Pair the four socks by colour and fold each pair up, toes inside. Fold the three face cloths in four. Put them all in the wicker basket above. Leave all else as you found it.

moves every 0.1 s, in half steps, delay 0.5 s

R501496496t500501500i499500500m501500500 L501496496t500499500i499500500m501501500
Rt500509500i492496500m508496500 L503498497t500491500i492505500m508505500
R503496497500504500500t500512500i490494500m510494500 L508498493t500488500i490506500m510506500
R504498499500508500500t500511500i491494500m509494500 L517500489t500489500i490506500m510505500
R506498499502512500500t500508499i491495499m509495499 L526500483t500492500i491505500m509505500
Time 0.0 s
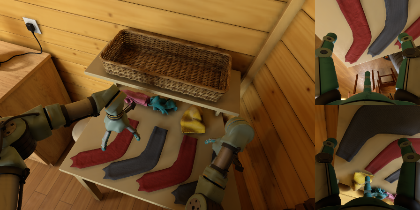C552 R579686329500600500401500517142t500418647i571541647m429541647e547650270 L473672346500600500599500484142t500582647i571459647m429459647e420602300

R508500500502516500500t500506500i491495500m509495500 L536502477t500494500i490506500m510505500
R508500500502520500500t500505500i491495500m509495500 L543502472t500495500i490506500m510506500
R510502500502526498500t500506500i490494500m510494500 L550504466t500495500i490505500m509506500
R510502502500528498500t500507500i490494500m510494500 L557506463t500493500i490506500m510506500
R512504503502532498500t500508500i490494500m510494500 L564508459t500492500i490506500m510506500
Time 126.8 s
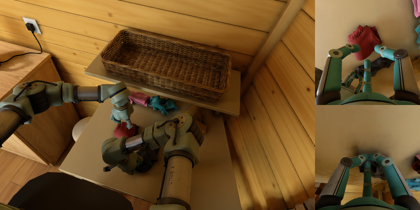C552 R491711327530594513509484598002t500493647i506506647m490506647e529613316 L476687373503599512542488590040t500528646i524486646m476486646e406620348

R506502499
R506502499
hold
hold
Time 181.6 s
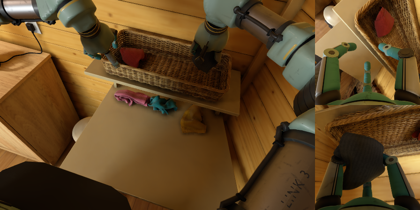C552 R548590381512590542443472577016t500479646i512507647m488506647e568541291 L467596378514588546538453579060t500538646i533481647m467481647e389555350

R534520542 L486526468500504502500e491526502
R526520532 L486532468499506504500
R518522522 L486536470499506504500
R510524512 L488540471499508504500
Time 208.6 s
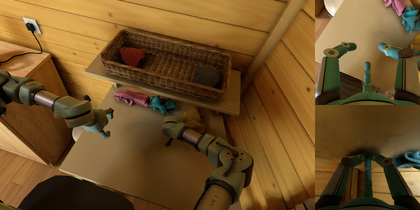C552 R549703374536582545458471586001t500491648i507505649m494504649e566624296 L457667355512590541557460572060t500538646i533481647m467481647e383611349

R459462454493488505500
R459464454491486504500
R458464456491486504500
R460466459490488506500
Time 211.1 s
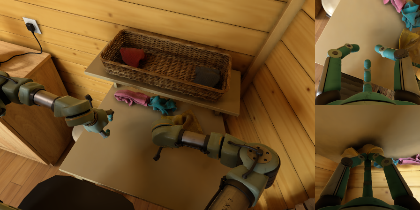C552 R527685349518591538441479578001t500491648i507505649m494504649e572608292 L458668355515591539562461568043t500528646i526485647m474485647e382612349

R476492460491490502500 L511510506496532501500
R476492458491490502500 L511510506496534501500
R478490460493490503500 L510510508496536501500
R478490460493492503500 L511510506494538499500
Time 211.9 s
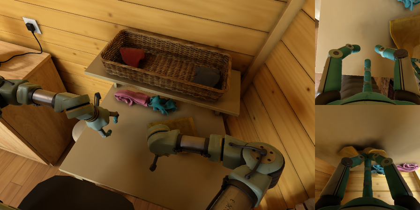C552 R519683338512594532434483573001t500491648i507505649m494504649e573605291 L462672357525593528580464547040t500528646i524486646m476487646e377615348

R476490460491492502500 L513510507496536501500
R474488460491492502500 L513510507496536501500
R474488458491492502500 L513510507496536499500
R474488458491492502500 L511510504494534499500
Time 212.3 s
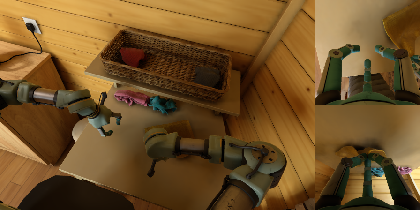C552 R516682332509595529431485570001t500491648i507505649m494504649e573604291 L464674359531593519589465530040t500528646i524486646m476487646e376617347

R474488458491492502500 L511510504494532499500
R474488460491492502500 L509510506496528501500
R476490460491494502500 L509508506498526502500
R477490462491494502500 L509508504498524500500
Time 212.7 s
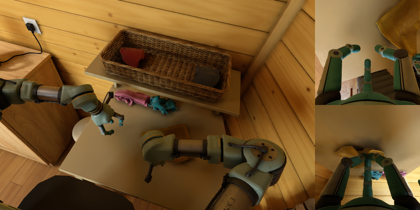C552 R512681325506597525428487568001t500491648i507505649m494504649e572602292 L466676360533594510593466512040t500528646i524486646m476487646e376617347

R479490465492494500500 L509506504498522500500
R482490470494494501500 L506504501496518499500
R485492474496496501500 L504502501498516500500
R488494481 L502502500
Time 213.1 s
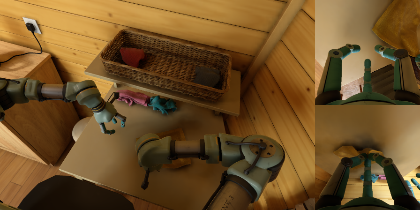C552 R508679319504598521425489565001t500491648i507505649m494504649e571600293 L468678361534594501594466496040t500528646i524486646m476487646e378618348

R490496488498498502500 L502500498500508500500
hold
hold
hold
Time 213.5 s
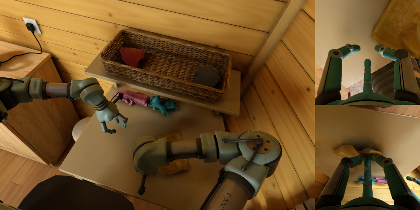C552 R504678313503599517423492563001t500491648i507505649m494504649e569598295 L469680362534594495593466485040t500528646i524486646m476487646e381618348

L500498498
hold
hold
L503500497t500499500i499500500m501500500
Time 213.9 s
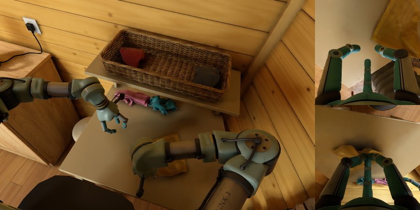C552 R503678312502599515422492562001t500491648i507505649m494504649e568598296 L470680362534594493592465481040t500528646i524486646m476487646e382618349

L506504493498502500500t500491497i489507496m512507496
L512510490498506498500t500497500i498501500m503501500
L519516486499508496500t500492497i491506496m510506496
L524522483499510494500t500482492i479512488m521512487
L529526480497512493500t500498500i497502500m503502500
L533532479497514493500t500508504i509495505m490494505
L536536475498514491500
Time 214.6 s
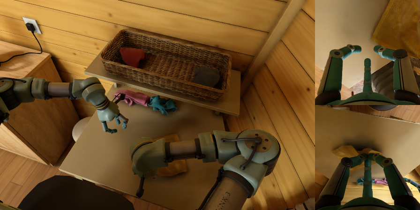C552 R503678312502599515422492562001t500491648i507505649m494504649e568598296 L470681361534594493592465480029t500523645i519489645m481489645e382619349

L538538475498516491500
L538540474498516491500
L538540475498514491500
L536540475498514491500
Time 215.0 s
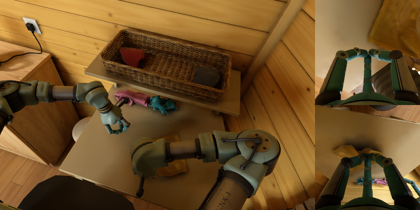C552 R503678312502599515422492562001t500491648i507505649m494504649e568598296 L474685359536593489589462475008t500515643i510495641m491495641e384622349

L533538479497512493500
L529536480499510494500
L522532484499508496500
L515530487
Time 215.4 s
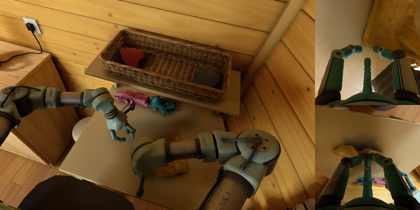C552 R503678312502599515422492562001t500491648i507505649m494504649e568598296 L481692355539591485585458468031t500524646i520489646m480488646e389627348

L510524492500504498500
L508522493
L505522495
L503522497
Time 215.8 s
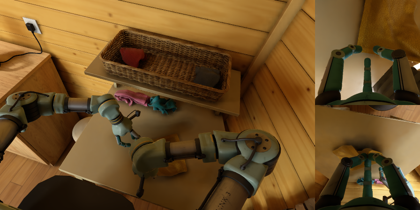C552 R503678312502599515422492562001t500491648i507505649m494504649e568598296 L487698352542589481581454463031t500524646i521489646m480488646e394633347

L503522497
L503520497
L503518497
L503516497
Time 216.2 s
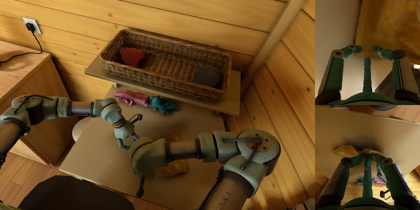C552 R503678312502599515422492562001t500491648i507505649m494504649e568598296 L489703350542588480579453461031t500524646i521489646m480488646e396636347

L501514496
L501512496
L500510498
hold
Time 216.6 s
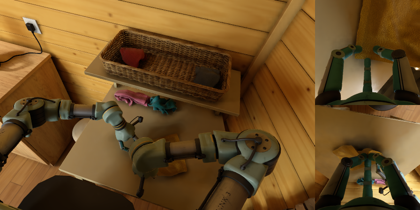C552 R503678312502599515422492562001t500491648i507505649m494504649e568598296 L489707350542588480579453461031t500524646i521489646m480488646e397639346

Li501499501
R500498498 Li501498501m499498501
hold
hold
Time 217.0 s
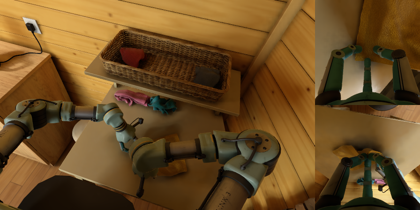C552 R503678312502599515422492562001t500491648i507505649m494504649e568598296 L490709350542588480579453461031t500524646i520489646m480489646e398640345

Lt500495500i497501501m503500501
Lm503501501
Lt500495500i497501501m503501501
L499504496t500495500i496501500m504501500
Lt500495500i496501500m504501500
Lt500495500i496501500m504501500
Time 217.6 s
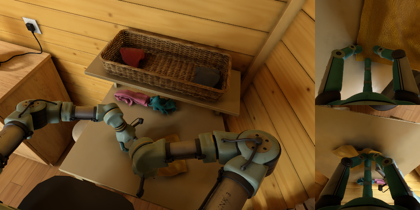C552 R503678311502599515422492562001t500491648i507505649m494504649e568598296 L490710350542588480579453461030t500524646i520489646m480489646e399641345

Lt500495500i497501501m503500501
Lt500495500i497501501m503500501
Lt500495500i496501501m504501501
Lt500495500i496501500m504501500
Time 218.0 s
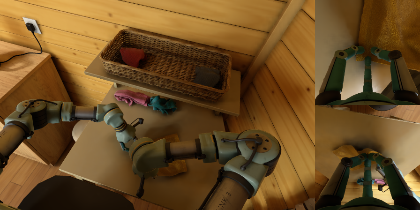C552 R503678311502599515422492562001t500491648i507505649m494504649e568598296 L490710350542588480579453461018t500517647i515493646m484493646e399641345

Lt500495500i495501500m505501500
Lt500495500i495501500m505501500
Lt500494500i495502500m505501500
Lt500493499i494502500m505502500
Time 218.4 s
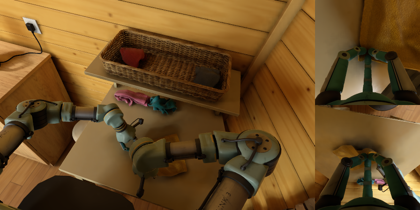C552 R503678311502599515422492562001t500491648i507505649m494504649e568598296 L490710350542588480579453461008t500510647i511495646m488495646e399641345

L496502499i493503499m506503499
L496504499i492504499m507503499
L496506499i495502497m505502498
Lt500484491i484509489m516508490
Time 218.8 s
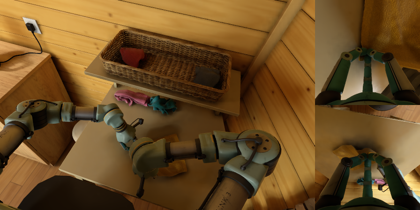C552 R503678311502599515422492562001t500491648i507505649m494504649e568598296 L490710350542588480579453461000t500506648i508496647m492496647e399641345

L497508497t500473482i470516475m530516476
L496508499t500463471i460522458m540522459
Lt500461468i459524453m541523454
Li459524454
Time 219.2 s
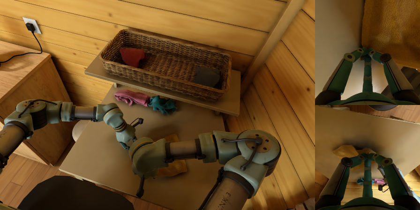C552 R503678311502599515422492562001t500491648i507505649m494504649e568598296 L490710350543588480579453461000t500507650i507497649m492497649e398641345

hold
hold
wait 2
L494504499
L494500499
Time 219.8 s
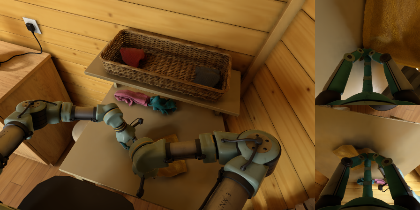C552 R503678311502599515422492562001t500491648i507505649m494504649e568598296 L490710350543588480579453461000t500505649i505497647m495498647e398641345

L494492499
L492482498
L492472500m540523455
L492462500
L494458501
L494460501
L496466499
L496472499t500500498i499501499m501500499
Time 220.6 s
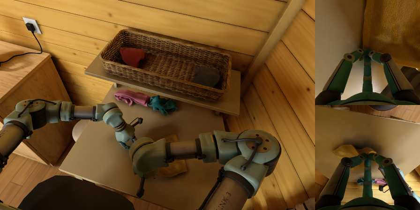C552 R503678312502599515422492562001t500491648i507505649m494504649e568598296 L489709351542588480579453461000t500505648i504497648m495497647e398641345

L498480500t500501498i500500499
Lm501500499
L498494498t500488492i485508489m516508489
Lt500489494i487507492m514507492
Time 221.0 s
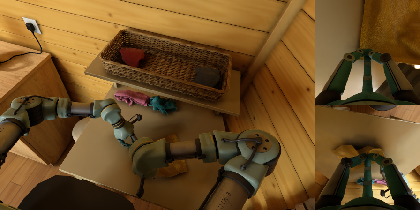C552 R503678311502599515422492562001t500491648i507505649m494504649e568598296 L488703351542588480579453461000t500505648i504496648m495497647e396637346

Lt500495498i494503497m506502497
Lt500496498
R498496498 Lt500496498i495502497
R498494498 L496496499t500504499i502498499m499498499
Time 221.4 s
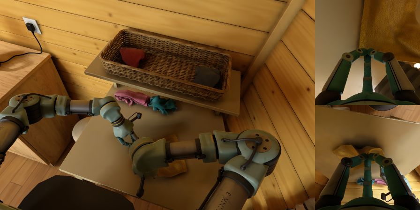C552 R503678311502599515422492562001t500491648i507505649m494504649e568598296 L487700351542588480579453461000t500507647i506496647m494497647e395635347

R498490500 L494494499t500518500i515491500m486490500
R500486502 L488492499t500525500i523486500m477486500
R499480504 L484488499t500523500i521488500m479488500
R501474506 L477486501
R500468510 L473484500t500505500
R499462512 L469482501t500501500i502500500
R499458514 L469480501t500499500m499500500
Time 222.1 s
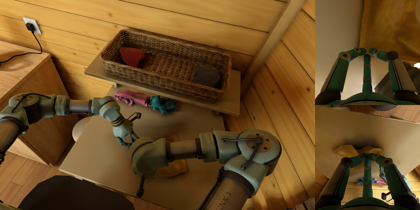C552 R503677312502599515422492562001t500491648i507505649m494504649e568597296 L487700351542588480579453461017t500518647i513491647m487491647e395635347

R501456513 L465478503i500501500m500501500
R501454515 L465478503i499501500
R501452515 L463480502
R501452516 L465480501
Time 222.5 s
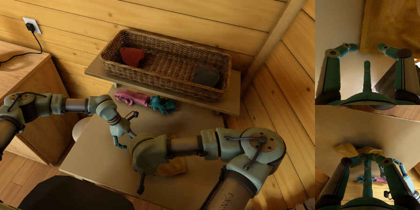C552 R503673313502599515422492562001t500491648i507505649m494504649e568594295 L483698351542588480579453461054t500535647i530482647m470482647e392634347

R501454516 L465482501
R501456515 L467482499
R501458515 L471486500
R501460513 L476488499
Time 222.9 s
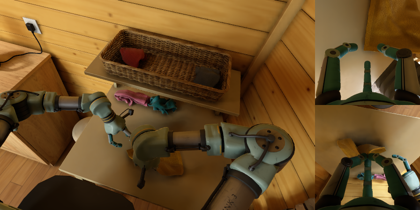C552 R504666316502599515422492562001t500491648i507505649m494504649e568588294 L478695352542588480579453461053t500534647i530483647m470482647e386631347

R501464513 L478492497500500498500
R501466513 L478492495501502494500
R501466513 L481494494504504489500
R501464515502502498500 L479496493508508481500
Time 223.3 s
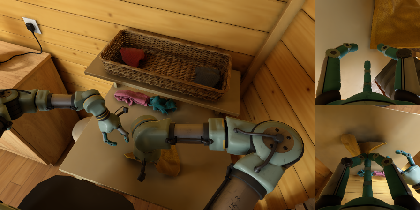C552 R504659319502599515422492562001t500491648i507505649m494504649e568582292 L472692353542588480579453461053t500534647i529483647m470483647e381629346

R501464515 L479496491509510475500
R501464515e497488497 L477498491512512472500
R501464515500504500500 L480496489513512468500
R501464515 L480498489515514466500
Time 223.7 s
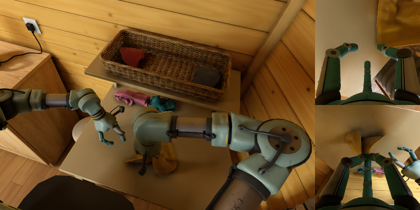C552 R504653321502599515422492562001t500491648i507505649m494504649e567578291 L469691352544588480578452461053t500534647i529483647m470483647e377629345

R501466515502504500500 L482498488514514464500
R501468515 L484498490514514464500
R501470513502504498500 L484498490513512466500
R502472511 L486498491513512468500
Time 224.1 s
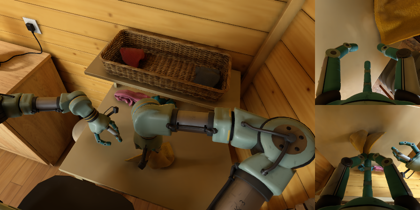C552 R504648324503599516423492563001t500491648i507505649m494504649e567575290 L465691352554582482569444453053t500534647i529483647m470483647e368631342

R502476509 L488498491513512470500
R503480507500502500500 L490498492512510474500
R501484506 L493498494508508481500
L495498495507504487500
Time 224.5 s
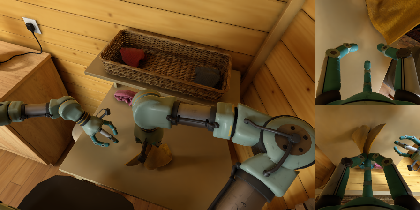C552 R504643327503599516424491564000t500491648i507505649m494504649e566572289 L463691350568571483553436444053t500534647i529483647m470483647e359636335

R500494500
R502496498
hold
hold
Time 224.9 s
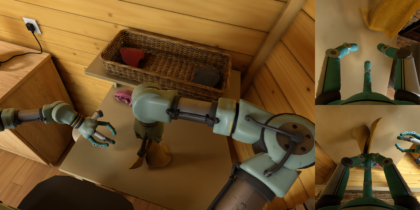C552 R505639329504599517425492566000t500491648i507505649m494504649e565569288 L461690349578560484538433436053t500534647i529483647m470483647e353641330

hold
hold
R503498497 L503498497
L503498497500502500500
